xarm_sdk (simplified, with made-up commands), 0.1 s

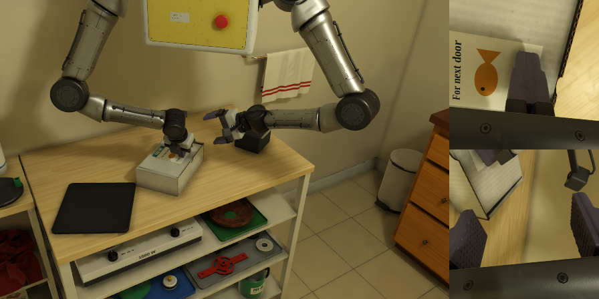R 73 -32 199, 17 89 -42, 8 41 91, 85. L 61 73 97, 42 -6 -91, -20 -98 -2, 0. Base. Camera -1137 -192 912, 83 8 -55, 13 -99 5
right.set_servo_cartesian([72.6, -32.4, 199.1, 115.0, -0.2, 169.0])
right.set_gripper_position(767)
left.set_servo_cartesian([60.9, 73.3, 96.8, -178.5, -25.1, -12.1])
left.set_gripper_position(0)
base.move(0.0, 0.0, 0.0)

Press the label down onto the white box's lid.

right.set_servo_cartesian([71.7, -32.5, 199.1, 115.0, -0.3, 169.0])
right.set_gripper_position(849)
left.set_servo_cartesian([60.1, 74.4, 93.6, -178.5, -24.9, -12.2])
base.move(0.0, 0.1, 0.0)
